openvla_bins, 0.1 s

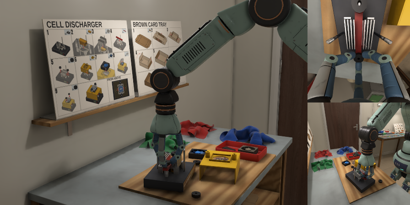R 38 178 1151, 2 98 19, 68 13 -72, 20, tips 0 -18 145, 16 9 146, -16 9 146. Base. Camera 495, -1 -98 -20

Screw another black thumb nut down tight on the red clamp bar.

128 126 128 128 128 128 9 128 128 128 128 128 128 128 128 128 128 128 128
